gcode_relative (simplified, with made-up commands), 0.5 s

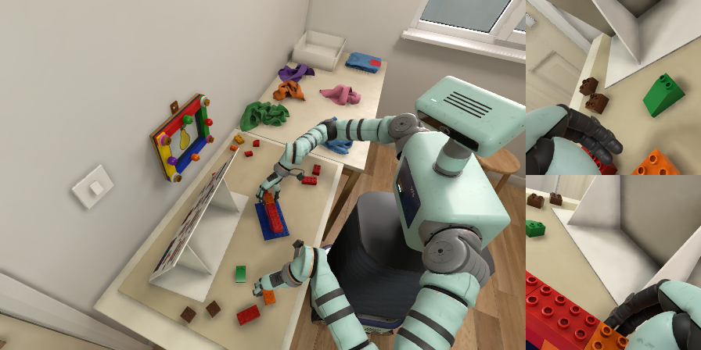R 540 -30 69, -14 31 -94, 92 40 0, 31, tips 13 18 104, 18 62 105, 4 62 105. L 505 282 60, 0 0 -100, -92 -39 0, 42, tips 13 -12 104, 18 -66 105, 3 -66 105. Base. Camera 539 528 868, 4 -65 -76, -99 -14 6

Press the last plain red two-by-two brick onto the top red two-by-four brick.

T1 G91 G1 X7.4 Y-18.5 Z31.9 A-4.7 B-2.1 C-2.3 S42.0
T1 M100 (thumb) 0.0 -4.8 0.0
T1 M100 (index) 0.0 4.0 0.0
T1 M100 (middle) 0.0 3.3 0.0
T2 G91 G1 X0.0 Y0.0 Z0.0 A0.0 B0.0 C0.0 S41.4
